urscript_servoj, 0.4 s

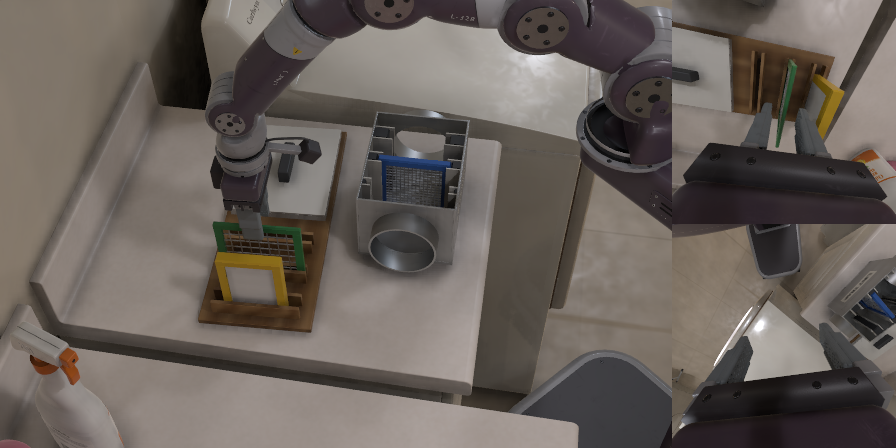R joints -42 4 17 119 0 40 42, 286 15 324, 0 0 -100, 0 100 0, 94. L joints 48 55 13 73 0 39 -3, 387 549 142, 0 -1 -100, -70 71 0, 35. Torso joints 931. Base. Camera -406 953 1174, 53 -36 -77, -61 -79 -5
servoj([-0.7323, 0.0748, 0.2975, 2.0693, 0.0003, 0.7004, 0.7320]) # right
rq_move(0) # right
servoj([0.8340, 0.9666, 0.2218, 1.2816, 0.0055, 0.6776, -0.0592]) # left
rq_move(161) # left
set_torso([0.931])
set_base([0.000, 0.000, 0.0000])

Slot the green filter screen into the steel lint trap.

servoj([-0.7319, 0.0732, 0.2979, 2.0711, 0.0004, 0.6996, 0.7315]) # right
servoj([0.8338, 1.0641, 0.2375, 1.2223, 0.0046, 0.6233, -0.0529]) # left
set_base([0.000, 0.000, -0.0004])
